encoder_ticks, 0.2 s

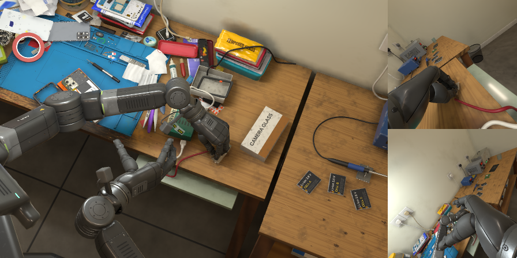R joints 118 26 -77 127 -134 75 -19, 454 85 373, 31 89 -33, 93 -36 -8, 96, tips 15 -12 123, 21 106 124, 4 106 125, -13 107 122, -28 104 102. L joints 70 26 -45 56 86 -61 -41, 683 144 14, 5 -25 -97, -60 77 -23, 0, tips 14 -45 123, 21 -55 126, 4 -50 124, -12 -46 122, -28 -49 109. Torso joints 174. Camera 253 -502 1685, 22 40 -89, 92 -40 5
3394,2349,1168,3496,521,2905,1826,96,15,-12,123,21,106,124,4,106,125,-13,107,122,-28,104,102,2843,2339,1540,2685,3030,1356,1577,0,14,-45,123,21,-55,126,4,-50,124,-12,-46,122,-28,-49,109,174

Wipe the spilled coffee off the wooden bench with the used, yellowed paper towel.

3394,2350,1168,3496,522,2904,1826,96,15,-12,123,21,106,124,4,106,125,-13,107,122,-28,104,102,2869,2308,1544,2606,3036,1350,1531,0,17,-59,117,20,-42,122,5,-47,123,-12,-47,122,-28,-49,109,173
